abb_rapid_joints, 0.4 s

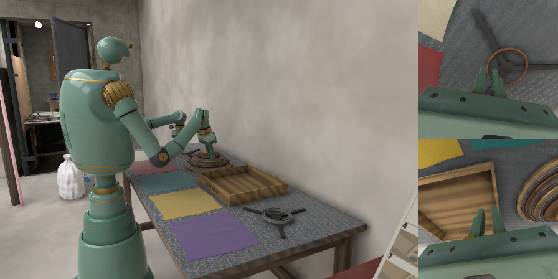R joints 26 14 -10 110 77 -149 76, 480 -250 140, 26 -1 -97, 1 100 0, 16. L joints 42 18 -19 69 71 -126 -24, 538 293 59, 0 0 -100, 98 20 0, 12. Torso joints 381. Base. Camera -194 -1496 540, 46 86 -22, 88 -47 -1
T_ROB_R: MoveAbsJ [26.4,14.2,-10.0,109.8,76.9,-148.9,76.3], vmax, fine, tool0;
T_ROB_R: g_MoveTo 16.1;
T_ROB_L: MoveAbsJ [41.9,18.3,-18.7,69.5,70.6,-126.5,-23.7], vmax, fine, tool0;
T_ROB_L: g_MoveTo 12.3;
Set_torso [381.0];
Set_base [0.0,0.0,0.0];

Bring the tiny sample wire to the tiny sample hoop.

T_ROB_R: MoveAbsJ [26.5,14.1,-10.1,109.6,77.0,-149.1,76.4], vmax, fine, tool0;
T_ROB_L: MoveAbsJ [41.6,18.2,-19.5,67.8,68.7,-123.0,-25.7], vmax, fine, tool0;
Set_base [0.0,-0.2,0.0];
